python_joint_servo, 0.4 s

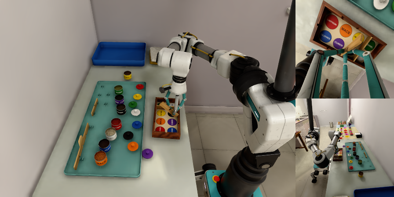R joints 93 62 -66 137 -86 103 -13, 371 -191 53, 2 0 -100, -6 -100 0, 0, tips 0 -7 198, 3 5 199, -3 5 198. Torso joints 169. Base. Camera 482 488 753, 2 -74 -67, -100 -3 0
arm.servo_j([1.616, 1.086, -1.157, 2.383, -1.493, 1.796, -0.227])
arm.gripper.move(0.000)
arm.move_thumb(0.000, -0.007, 0.198)
arm.move_index(0.003, 0.005, 0.199)
arm.move_middle(-0.003, 0.005, 0.198)
torso.move(0.169)
base.move(0.000, 0.000, 0.000)

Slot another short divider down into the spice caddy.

arm.servo_j([1.590, 1.079, -1.174, 2.345, -1.505, 1.791, -0.257])
arm.gripper.move(0.066)
arm.move_thumb(0.000, 0.029, 0.180)
arm.move_index(-0.038, -0.022, 0.170)
arm.move_middle(0.038, -0.022, 0.170)
